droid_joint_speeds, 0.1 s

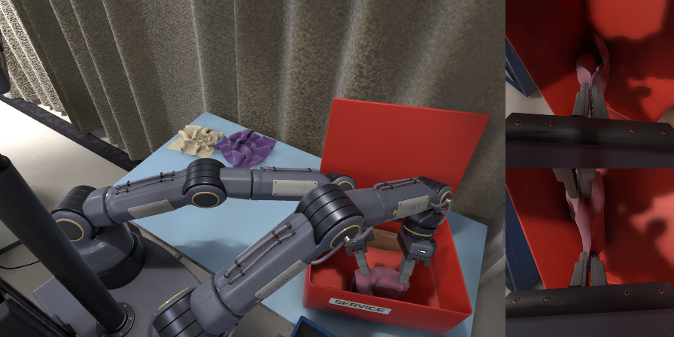R joints 10 50 -22 52 -23 92 -136, 491 -482 112, -44 -21 -87, 78 39 -49, 4. L joints -51 87 -18 25 43 67 158, 448 -399 115, -20 -61 -76, 79 36 -50, 3. Torso joints 515. Base. Camera -23 -434 868, 53 45 -72, 65 -76 0

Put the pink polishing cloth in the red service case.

[-0.03, 0.08, 0.03, -0.02, 0.03, -0.12, 0.12, 0.99, 0.01, -0.02, -0.06, 0.11, -0.05, -0.12, -0.04, 0.99, 0.001, 0.000, 0.000, 0.00]
